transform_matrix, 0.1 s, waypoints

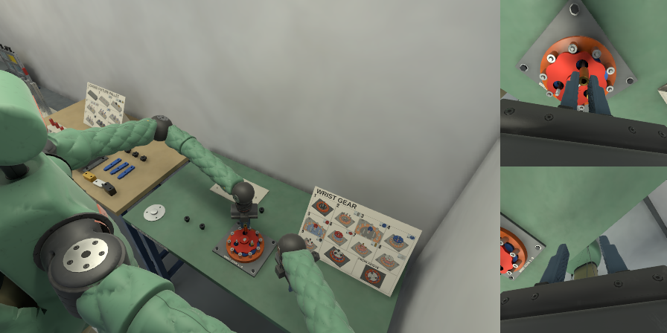R 529 -398 182, 0 0 -100, -33 -94 0, 48. L 617 -82 116, 0 0 -100, 73 -68 0, 15. Base. Camera 122 -678 1159, 50 55 -67, 73 -69 -3
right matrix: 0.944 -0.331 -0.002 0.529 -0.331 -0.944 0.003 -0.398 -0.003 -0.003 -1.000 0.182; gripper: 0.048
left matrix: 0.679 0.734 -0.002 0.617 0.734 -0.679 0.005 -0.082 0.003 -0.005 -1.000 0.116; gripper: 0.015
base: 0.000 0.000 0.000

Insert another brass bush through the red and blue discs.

right matrix: 0.948 -0.318 0.003 0.529 -0.318 -0.948 -0.001 -0.398 0.003 0.000 -1.000 0.182
left matrix: 0.679 0.734 -0.005 0.617 0.734 -0.679 0.005 -0.082 0.000 -0.007 -1.000 0.108; gripper: 0.000
base: 0.000 0.000 -0.001
